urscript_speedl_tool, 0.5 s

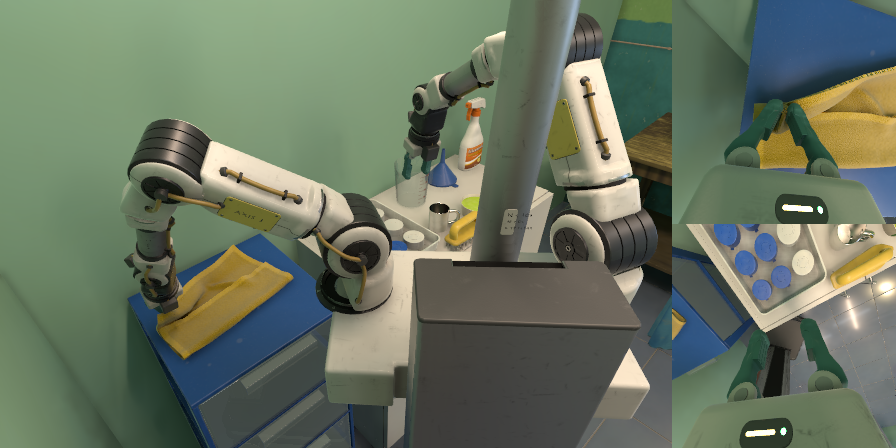R 162 514 914, -9 98 19, 91 1 41, 36. L -420 675 662, -28 89 36, 80 1 61, 4. Camera 748, -4 59 81, 100 6 0

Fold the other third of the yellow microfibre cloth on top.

speedl(in_tool([0.000, -0.001, 0.000, 0.00, 0.00, 0.00]), a=5) # right
rq_move(126) # right
speedl(in_tool([-0.062, 0.001, 0.024, -0.01, 0.04, -0.02]), a=5) # left
rq_move(255) # left
